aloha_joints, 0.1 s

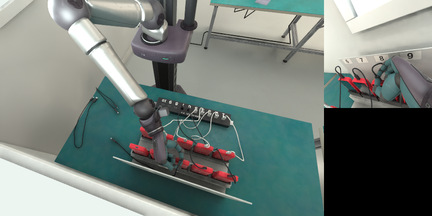R joints 24 62 50 104 -26 -24 35, 601 278 197, 8 84 -53, 100 -5 8, 0, tips 18 36 106, 19 53 108, 7 45 63, -10 42 56, -22 42 51. Torso joints 744. Base. Camera 678 256 754, -42 -18 -89, -28 96 -6
[0.418, 1.088, 0.867, 1.822, -0.453, -0.421, 0.610, 0.00, 0.018, 0.036, 0.106, 0.019, 0.053, 0.108, 0.007, 0.045, 0.063, -0.010, 0.042, 0.056, -0.022, 0.042, 0.051, 0.744, 0.000, 0.000, 0.000]

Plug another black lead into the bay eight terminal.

[0.437, 1.127, 0.882, 1.825, -0.485, -0.455, 0.610, 0.00, 0.020, 0.050, 0.098, 0.022, 0.040, 0.099, 0.007, 0.045, 0.063, -0.011, 0.042, 0.057, -0.022, 0.042, 0.051, 0.744, 0.000, 0.000, 0.000]
